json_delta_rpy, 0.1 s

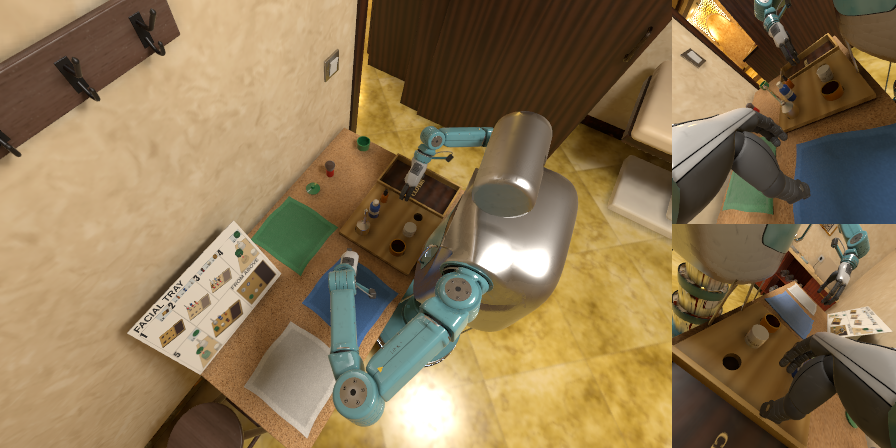R 282 -220 114, 0 1 -100, 11 99 1, 59, tips 15 9 125, 22 84 125, 4 84 125. L 329 200 163, 1 0 -100, -35 94 0, 70, tips 15 -4 125, 21 -89 126, 4 -90 125. Base. Camera 198 559 1223, 21 -41 -89, -88 -48 1

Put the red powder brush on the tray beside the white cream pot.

{"right": {"position": {"x": 14.8, "y": -13.7, "z": 3.2}, "rotation": {"roll": -0.1, "pitch": -0.1, "yaw": -2.6}}}
